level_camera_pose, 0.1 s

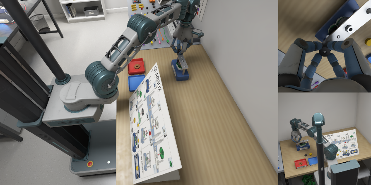R 221 575 755, 0 100 0, -100 0 -9, 26, tips 0 -22 158, 23 0 158, 0 24 158, -24 0 158. Base. Camera 1553, -4 80 60, 100 5 0
R555644439500600500400500491026t500500500i500500500m500500500r500500500 B500500500

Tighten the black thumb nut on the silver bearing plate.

R555644439500600500400500491009t500509495i484500492m500487494r514500493
